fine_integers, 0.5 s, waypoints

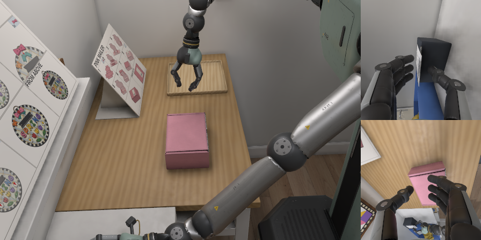R 591 -157 197, 17 16 -97, -97 20 -14, 30, tips 0 -25 145, 23 23 147, 0 23 147, -23 23 146. L 852 488 73, 98 18 -12, -11 -3 -99, 30, tips 0 24 145, 23 -23 147, 0 -23 147, -23 -23 147. Base. Camera 573 989 890, 3 -80 -60, -100 0 -6
59094,-15723,19676,-18437,22430,260,3030,0,-2495,14514,2303,2303,14685,0,2305,14681,-2303,2301,14637,85155,48761,7320,-13852,11507,-10278,2999,0,2430,14488,2303,-2294,14663,0,-2339,14706,-2303,-2348,14702,0,0,0

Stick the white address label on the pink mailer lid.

59116,-15731,19655,-18435,22429,255,3028,0,-2483,14521,2303,2263,14676,0,2252,14662,-2303,2286,14590,85224,48792,7422,-13863,11480,-10275,0,0,-364,13538,2303,-1594,14663,0,-459,14116,-2303,-1648,14702,-1,2,-1
